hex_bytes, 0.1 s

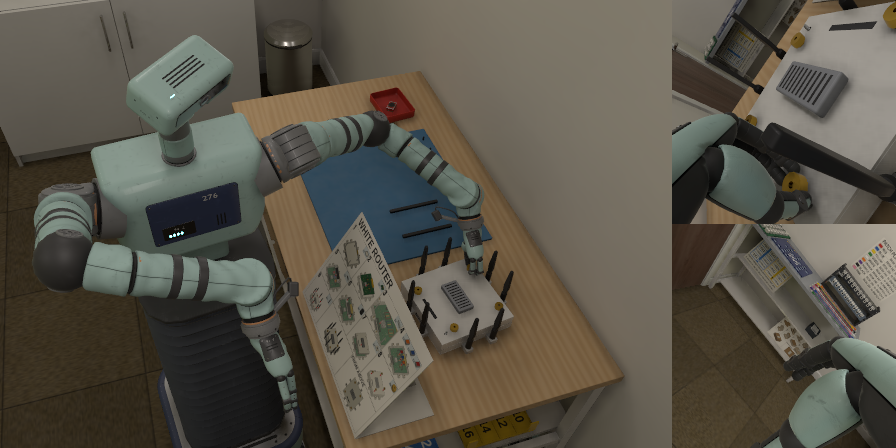R -71 1057 571, 0 100 0, 40 0 -92, 81, tips 13 -10 103, 18 89 104, 3 90 105. L 384 1342 1062, 10 100 2, -26 0 97, 15, tips 13 -24 105, 18 -52 105, 3 -52 105. Base. Camera 1405, 2 74 67, 100 -2 0

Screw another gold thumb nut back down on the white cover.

80080080080080080000080080080080080080080080080080380A8007F9807816FFF8027E97F080180C7FC7FE80F7F1800800800
